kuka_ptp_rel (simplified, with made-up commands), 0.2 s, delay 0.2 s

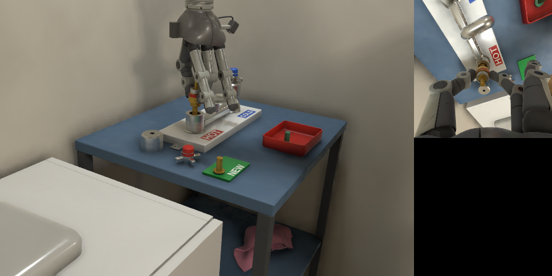R joints 14 43 30 94 -43 59 -151, 643 81 113, 0 0 -100, -95 30 0, 26, tips 0 -27 176, 30 101 174, 0 23 178, -30 108 170. Torso joints 789. Base. Camera 51 741 369, 59 -71 -38, -75 -66 4

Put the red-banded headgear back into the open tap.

PTP_REL {A1 -0.19, A2 0.66, A3 -0.25, A4 -0.03, A5 -0.19, A6 -0.70, A7 0.48}
GRIP(11.3)
